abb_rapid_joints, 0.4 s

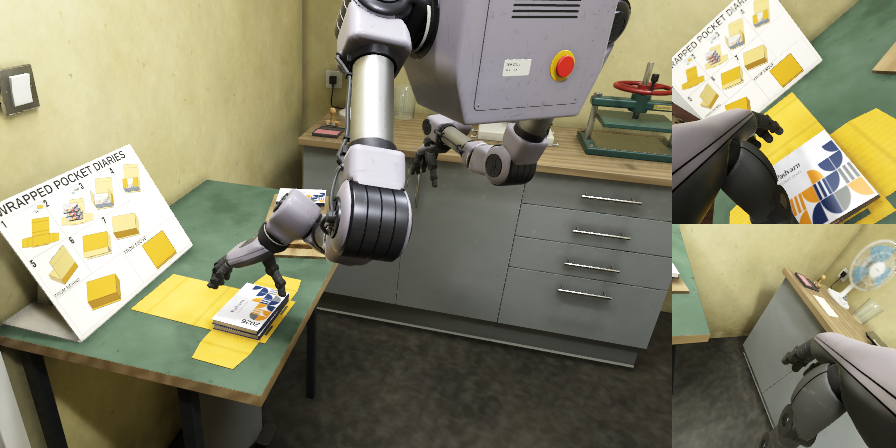R joints 15 -3 82 -4 -60 1, 573 -246 946, 0 0 -100, 100 0 0, 96, tips 15 -12 123, 26 105 124, 5 106 125, -16 106 122, -40 102 103. L joints -52 17 119 -29 -51 80, 173 402 922, 1 0 -100, -66 -75 -1, 96, tips 15 21 118, 27 -114 119, 5 -115 120, -17 -115 116, -41 -110 98. Torso joints 635. Base. Camera -738 595 1518, 83 -34 -44, -37 -93 3
T_ROB_R: MoveAbsJ [15.0,-3.3,82.1,-3.5,-60.1,0.5], vmax, fine, tool0;
T_ROB_R: g_MoveTo 96.0;
T_ROB_R: Set_thumb [15.0,-12.1,123.1];
T_ROB_R: Set_index [25.9,105.4,124.4];
T_ROB_R: Set_middle [5.0,106.3,125.3];
T_ROB_R: Set_ring [-16.1,106.2,121.7];
T_ROB_R: Set_little [-39.7,102.0,103.2];
T_ROB_L: MoveAbsJ [-52.1,17.2,118.9,-29.3,-51.5,79.7], vmax, fine, tool0;
T_ROB_L: g_MoveTo 96.0;
T_ROB_L: Set_thumb [15.0,20.8,118.1];
T_ROB_L: Set_index [26.9,-114.2,119.4];
T_ROB_L: Set_middle [5.0,-114.7,120.2];
T_ROB_L: Set_ring [-17.0,-114.9,116.4];
T_ROB_L: Set_little [-41.4,-109.7,98.0];
Set_torso [634.7];
Set_base [0.0,0.0,0.0];

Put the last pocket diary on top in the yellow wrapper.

T_ROB_R: MoveAbsJ [15.1,-3.2,82.0,-3.5,-60.1,0.5], vmax, fine, tool0;
T_ROB_R: Set_thumb [15.0,-12.0,123.1];
T_ROB_L: MoveAbsJ [-51.8,17.1,118.9,-29.2,-51.6,79.4], vmax, fine, tool0;
T_ROB_L: Set_thumb [15.1,21.4,117.7];
T_ROB_L: Set_index [27.1,-113.8,119.0];
T_ROB_L: Set_middle [5.0,-114.4,120.2];
T_ROB_L: Set_ring [-17.3,-115.3,116.5];
T_ROB_L: Set_little [-41.3,-110.1,97.5];
Set_base [1.0,-0.5,-0.3];
